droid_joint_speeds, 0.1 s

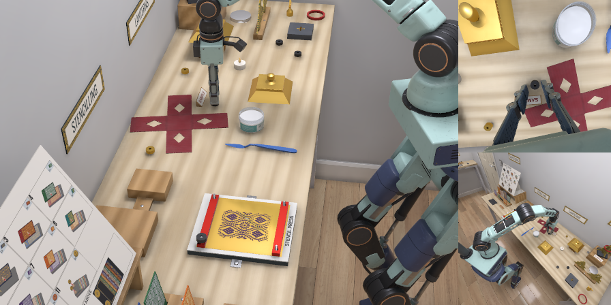R joints 48 54 26 77 -26 55 -7, 531 -326 42, 0 0 -100, 17 98 0, 35. Torso joints 358. Base. Camera 739 1319 1157, -11 -77 -63, -99 17 -3

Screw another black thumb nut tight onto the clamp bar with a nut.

[0.00, 0.05, -0.02, 0.05, -0.02, -0.13, 0.01, 0.75, 0.000, 0.000, 0.000, 0.00]
